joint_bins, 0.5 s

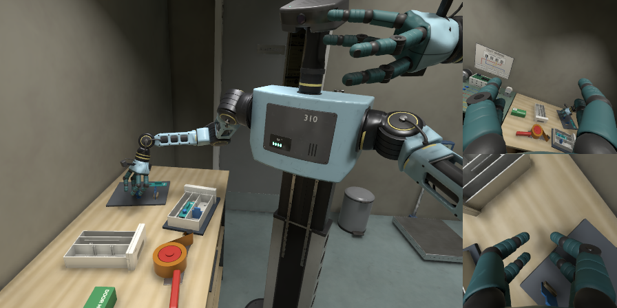R joints -46 31 59 93 -111 70 -133, 210 -635 105, 40 -3 -92, -8 -100 0, 30, tips 19 -23 131, 19 24 131, -19 24 131, -19 -23 131. L joints 57 46 5 128 -80 73 -57, 380 136 691, 48 -87 -7, -80 -47 38, 112, tips 19 66 131, 19 -66 131, -19 -66 131, -19 66 131. Torso joints 861. Base. Camera 800 223 679, -78 -50 -37, -55 83 4

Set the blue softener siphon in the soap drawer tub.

139 136 137 79 133 117 117 69 128 128 128 128 128 128 128 128 128 128 128 128 127 128 129 128 128 128 128 255 128 128 128 128 128 128 128 128 128 128 128 128 128 128 128 128
